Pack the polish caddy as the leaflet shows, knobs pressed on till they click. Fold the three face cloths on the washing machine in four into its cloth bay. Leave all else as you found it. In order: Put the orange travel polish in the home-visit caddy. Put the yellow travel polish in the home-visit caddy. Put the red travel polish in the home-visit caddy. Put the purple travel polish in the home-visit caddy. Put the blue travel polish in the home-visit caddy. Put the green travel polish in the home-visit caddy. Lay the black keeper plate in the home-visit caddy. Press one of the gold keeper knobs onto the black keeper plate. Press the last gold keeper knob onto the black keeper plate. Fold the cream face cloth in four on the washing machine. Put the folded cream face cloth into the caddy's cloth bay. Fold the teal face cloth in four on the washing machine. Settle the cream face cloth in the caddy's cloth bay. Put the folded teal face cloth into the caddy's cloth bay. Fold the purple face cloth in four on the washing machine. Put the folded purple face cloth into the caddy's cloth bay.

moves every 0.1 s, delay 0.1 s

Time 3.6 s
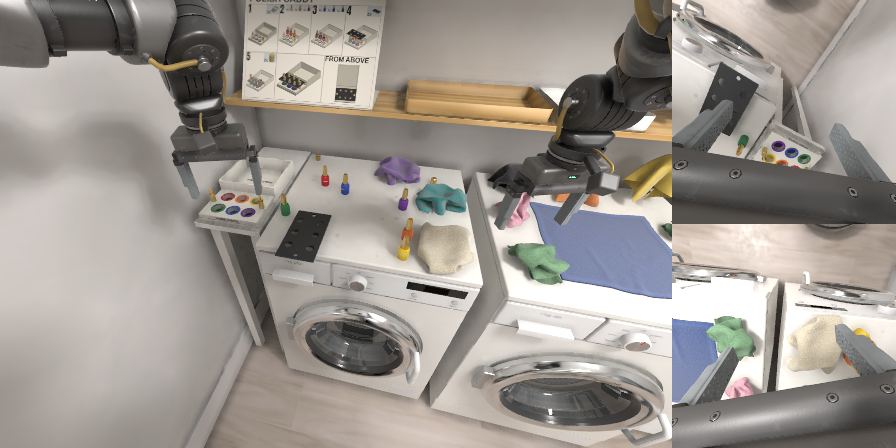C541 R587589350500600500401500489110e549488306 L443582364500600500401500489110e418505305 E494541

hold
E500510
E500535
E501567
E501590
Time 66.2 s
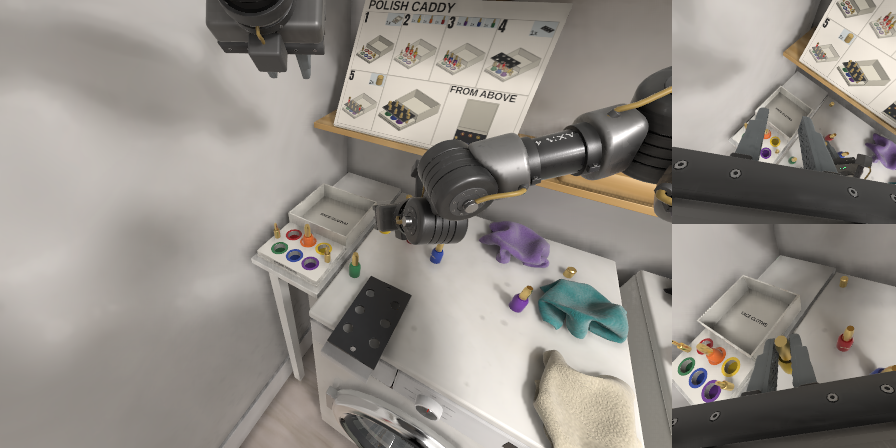C541 R522602376484557581598500519015e590531325 L480527360503563578600501495035e423477282 E497541

R451503506500495500500
R452503506500496500500
R451504506500496500500
R451503507500495501500
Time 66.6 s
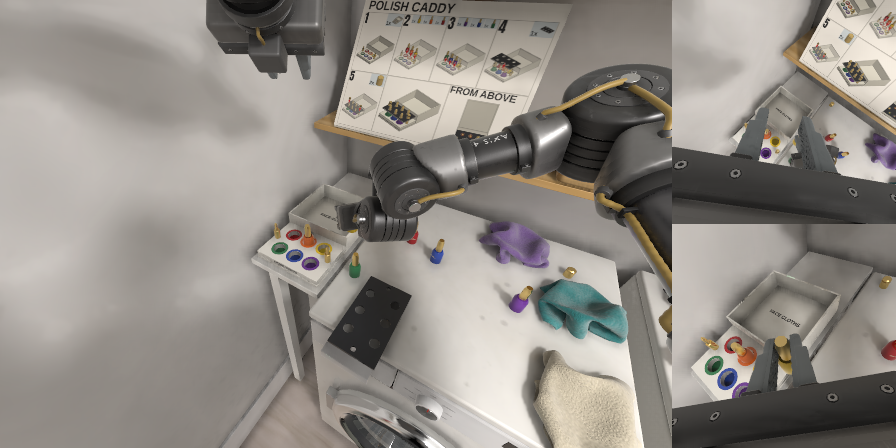C541 R503604378479557580597500525015e574534329 L480527360503563578600501495035e422477282 E497541

R455504506500495500500
R470509504e478508502
R487514501e488510502
R499518500e498512502
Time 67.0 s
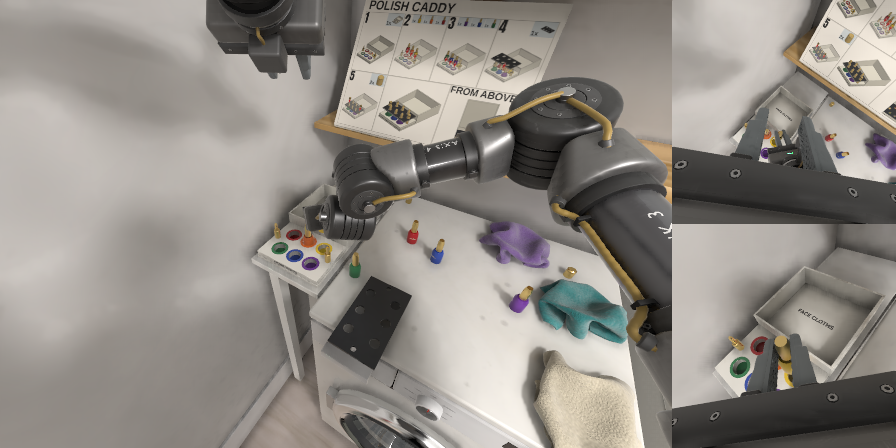C541 R488607380476557579595500530015e561537331 L480527360503563578600501495035e423477282 E497541

R502519499e501513502
R502518500e501513502
R500518500e501512501
R500519500e500512501
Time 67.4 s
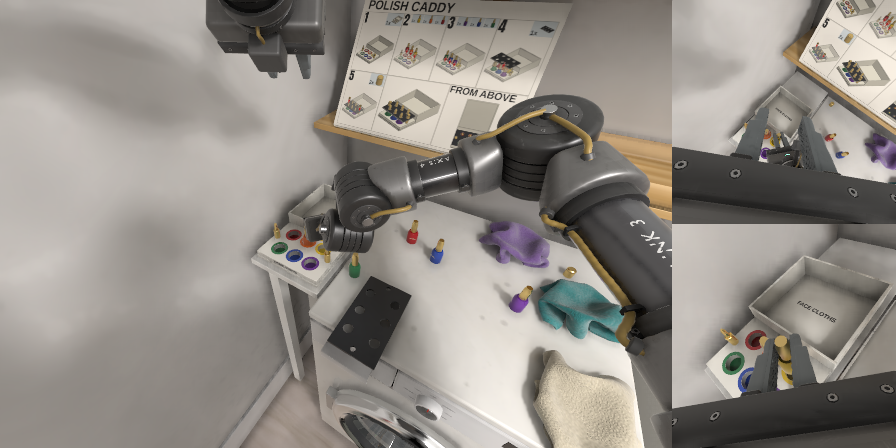C541 R488614380475557579595500530015e560542332 L480527360503563578600501495035e422477282 E497541

R500517499
R500512499
hold
R500500500
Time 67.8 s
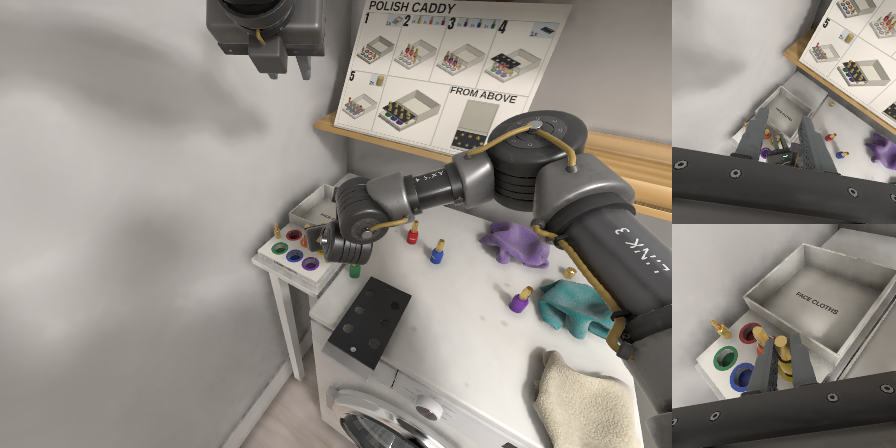C541 R488620380475557579595500530015e560547332 L480527360503563578600501495035e422477282 E497541

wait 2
R500502500
R500505500
R500507500
R500507500
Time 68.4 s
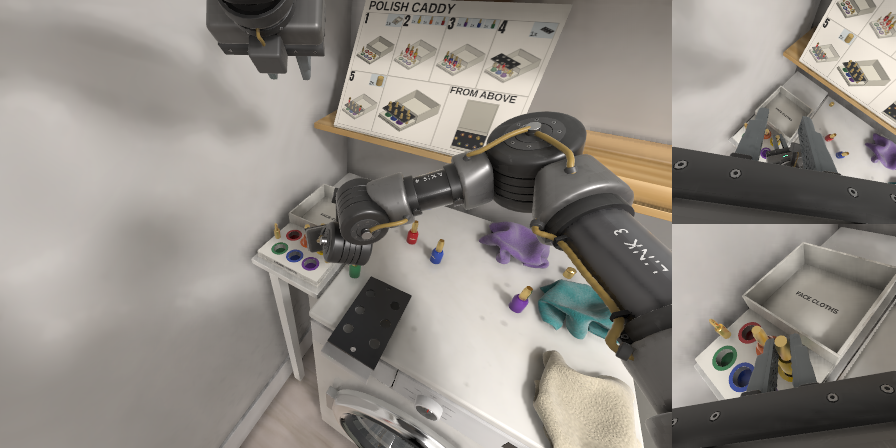C541 R488621380476557579595500530015e560548333 L480527360503563578600501495035e422477282 E497541

R500507500
R500506500
R500506500
R501506500
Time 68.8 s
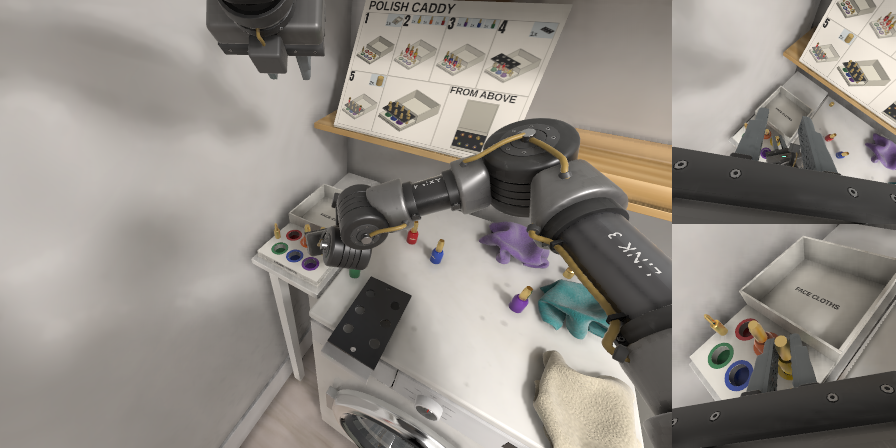C541 R487624380475557579595500530015e560550333 L480527360503563578600501495035e422477282 E497541

R501507500
R501507500
hold
hold
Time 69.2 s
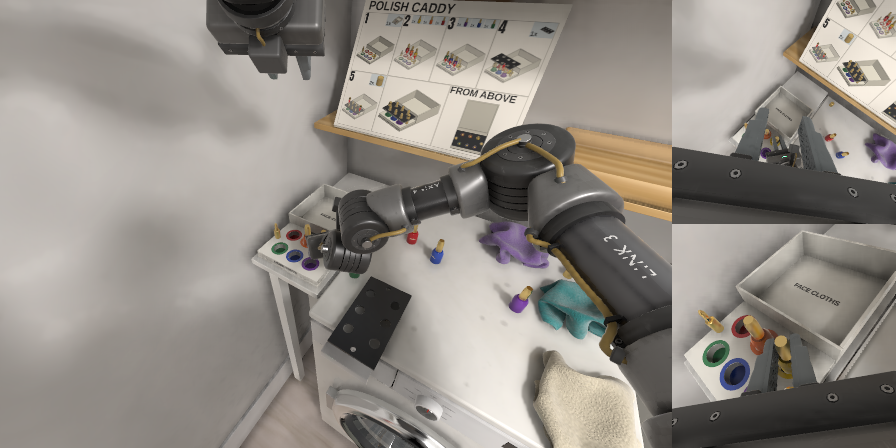C541 R488627380475557579595500530015e560551333 L480527360503563578600501495035e422477282 E497541

hold
R499499499500500500518
hold
R500500500
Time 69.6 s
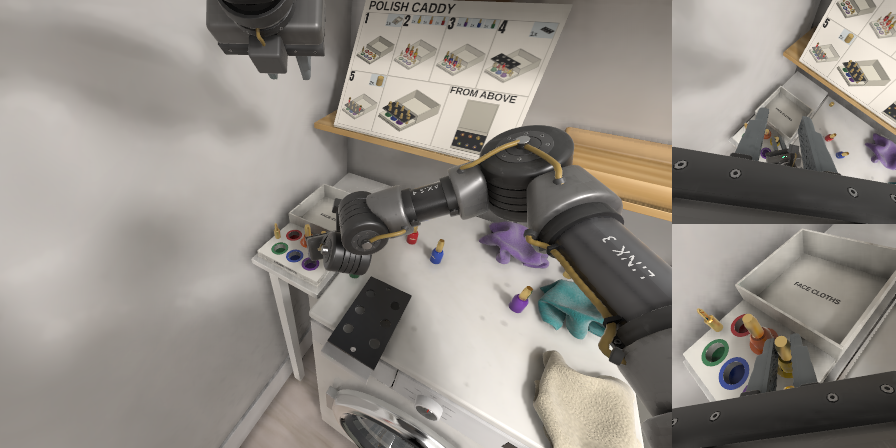C541 R488627380475557579595500530023e560552333 L480527360503563578600501495035e422477282 E497541

hold
hold
hold
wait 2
R500494500
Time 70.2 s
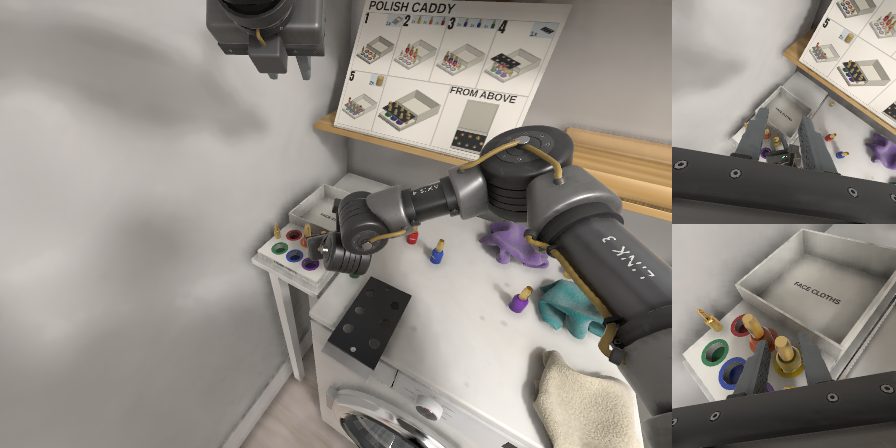C541 R488627380475557579595500530033e560552333 L480527360503563578600501495035e422477282 E497541

R500488500
R500484500
R500485499
R500485499
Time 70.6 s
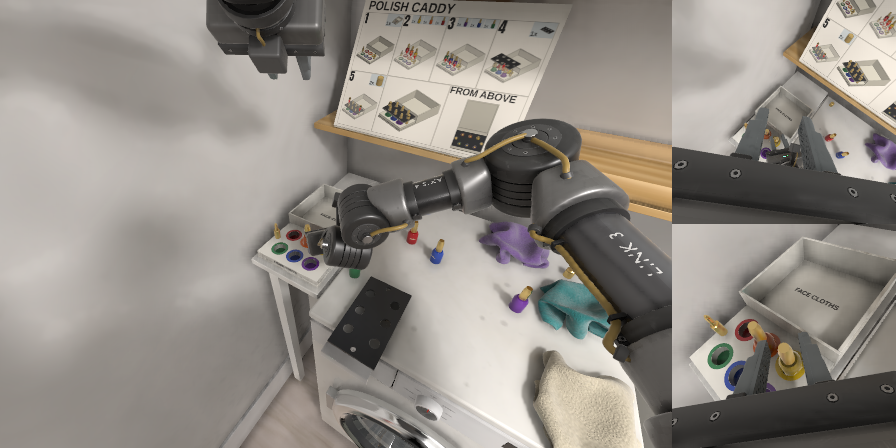C541 R488623380475557579595500530033e560549333 L480527360503563578600501495035e422477282 E497541

R500485500
R504483501
R509480502e509484498
R512477503e513482497
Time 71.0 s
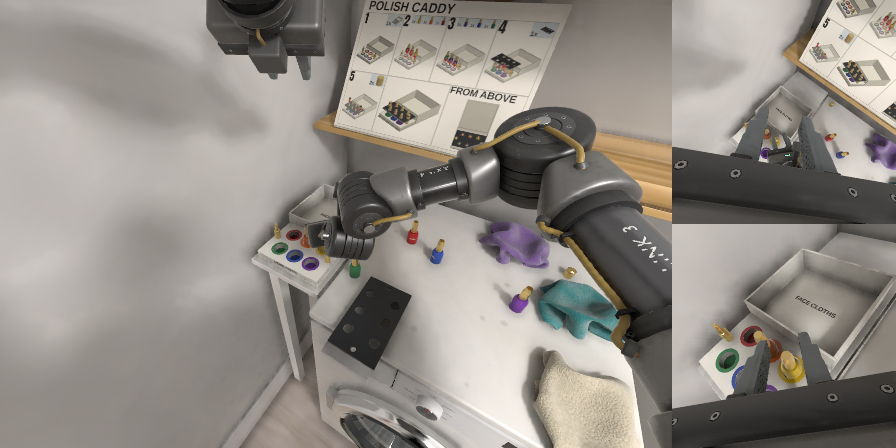C541 R489616380475557579595500530033e561546332 L480527360503563578600501495035e423477282 E497541

R515480503500500500503e515484497
R527488506497501500500e526486496
R540498508494503499507
R549504511493504498500
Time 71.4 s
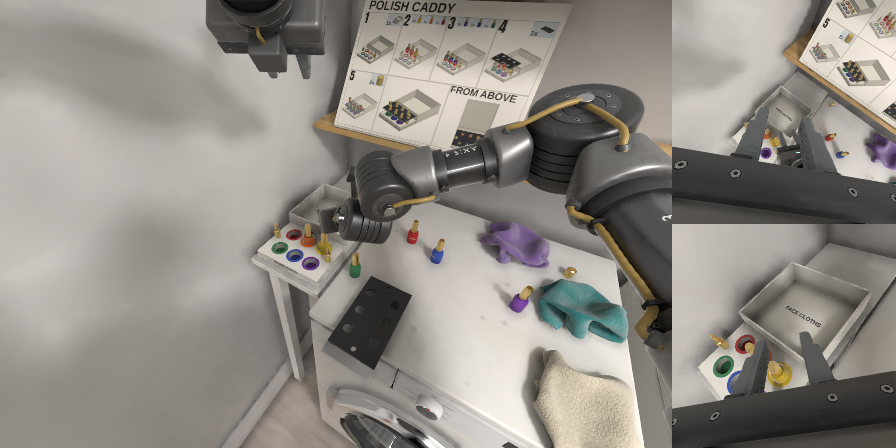C541 R497610382476559578596500529040e568539331 L480527360503563578600501495035e423477282 E497541

R551506510492505498503
R551505510492504498500
R550504510492504498504
R549505510493504498500
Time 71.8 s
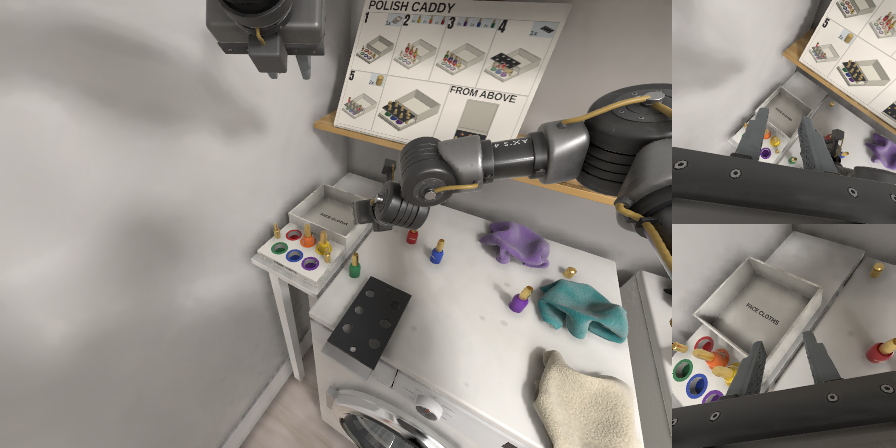C541 R517612386482567572597500524047e583538329 L480527360503563578600501495035e422477282 E497541

R550505510493505498503e530497489
R550505510492505499500e527496489
R548505510492504499500
R538509508495503499500
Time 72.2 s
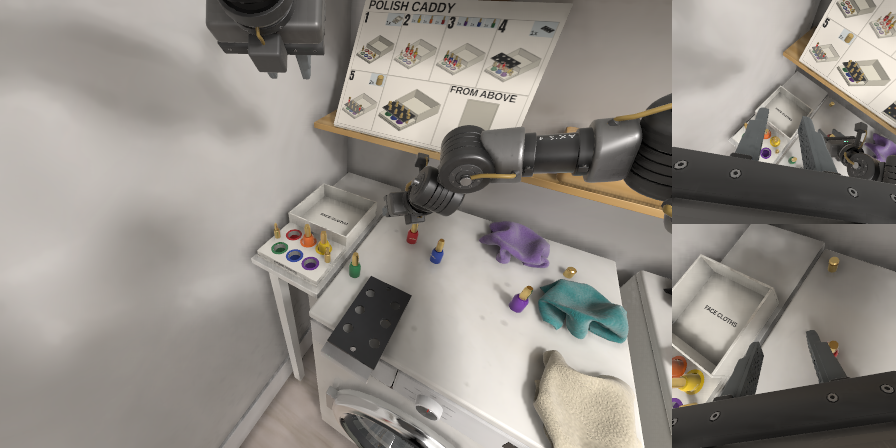C541 R537614391488575566599500517050e596537324 L480527360503563578600501495035e422477282 E497541

R526512505
R519515504
R517516504
R511514503
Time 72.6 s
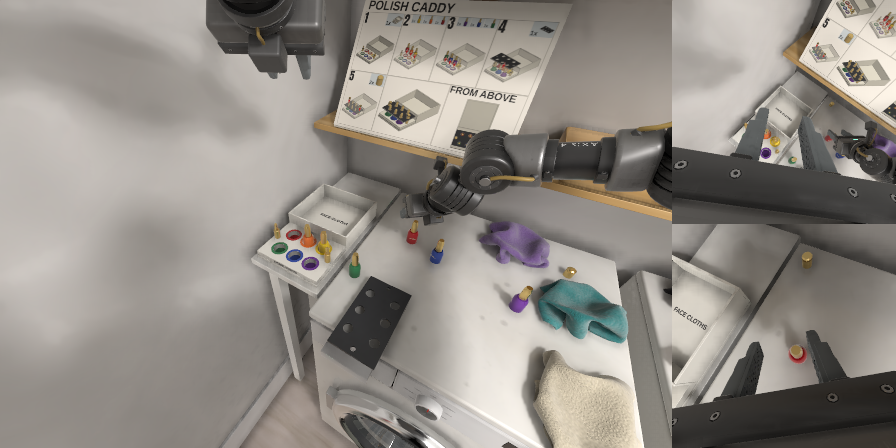C541 R547619393490577564599500515050e604540322 L480527360503563578600501495035e422477282 E497541

R505512501
R500511500
R500510499
R499510499
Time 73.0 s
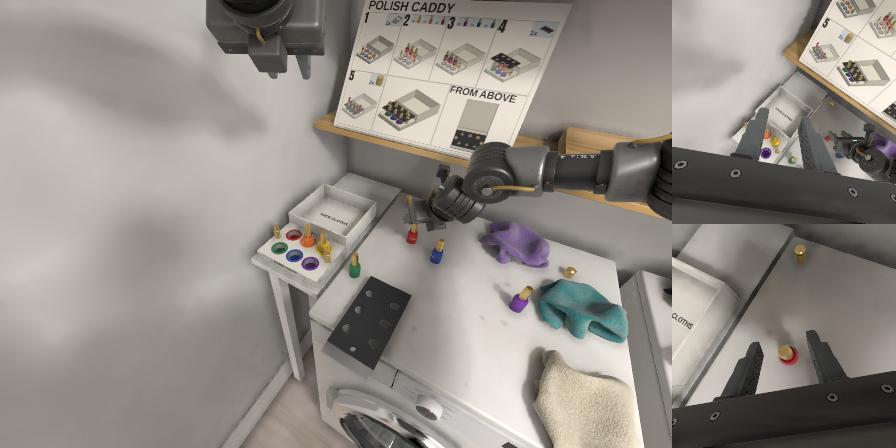C541 R549624394490577564599500515050e606544321 L480527360503563578600501495035e422477282 E497541

R500511500
R500511500
R500510500
R500507500
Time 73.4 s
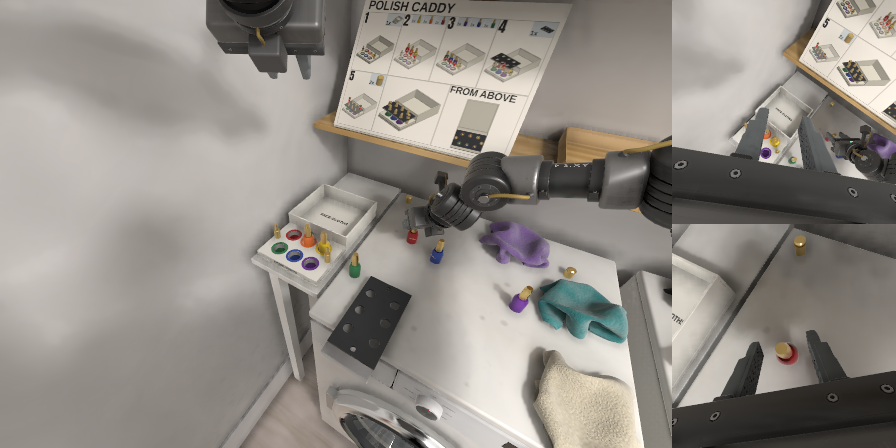C541 R549628394490577564599500515050e605547322 L480527360503563578600501495035e422477282 E497541

hold
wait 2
R500499500500500500484
hold
hold
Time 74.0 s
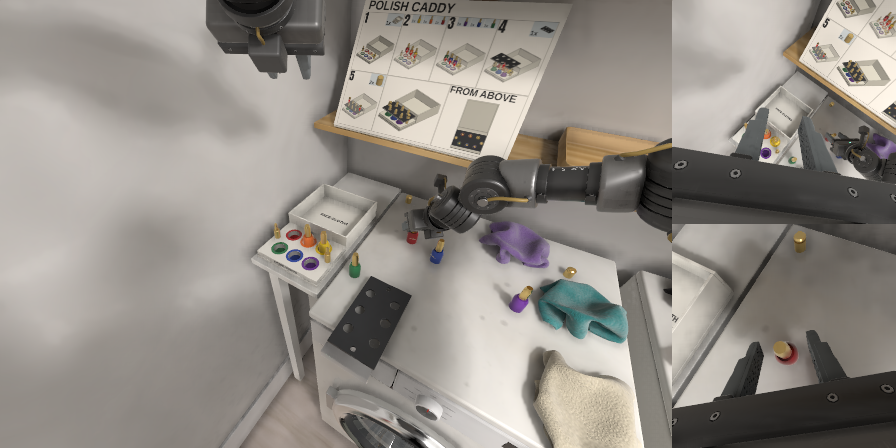C541 R549629394490576564599500515050e605548322 L480527360503563578600501495035e422477282 E497541

hold
hold
hold
R500500499500500500487
hold
